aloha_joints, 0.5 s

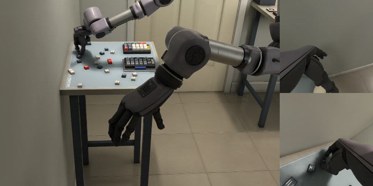R joints 9 18 54 -22 -54 84, 435 -536 16, 0 0 -100, 28 -96 0, 3, tips 14 32 124, 21 58 125, 5 43 72, -11 40 64, -27 37 58. L joints 1 25 109 21 -71 8, 487 386 214, 0 0 -100, -100 0 0, 96, tips 15 12 123, 26 -105 124, 5 -106 125, -16 -106 122, -40 -102 103. Torso joints 627. Base. Camera 724 992 700, -32 -80 -51, -94 35 4
[0.011, 0.437, 1.894, 0.369, -1.234, 0.143, 1.00, 0.015, 0.012, 0.123, 0.026, -0.105, 0.124, 0.005, -0.106, 0.125, -0.016, -0.106, 0.122, -0.040, -0.102, 0.103, 0.162, 0.309, 0.940, -0.386, -0.936, 1.470, 0.03, 0.014, 0.032, 0.124, 0.021, 0.058, 0.125, 0.005, 0.043, 0.072, -0.011, 0.040, 0.064, -0.027, 0.037, 0.058, 0.627, 0.000, 0.000, 0.000]

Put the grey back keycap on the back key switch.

[0.008, 0.438, 1.896, 0.370, -1.234, 0.144, 1.00, 0.015, 0.012, 0.123, 0.026, -0.105, 0.124, 0.005, -0.106, 0.125, -0.016, -0.106, 0.122, -0.040, -0.102, 0.103, 0.058, 0.325, 1.153, -0.330, -1.028, 1.400, 0.00, 0.016, 0.044, 0.121, 0.020, 0.046, 0.121, 0.005, 0.044, 0.066, -0.011, 0.041, 0.058, -0.027, 0.038, 0.054, 0.627, 0.000, 0.000, 0.000]
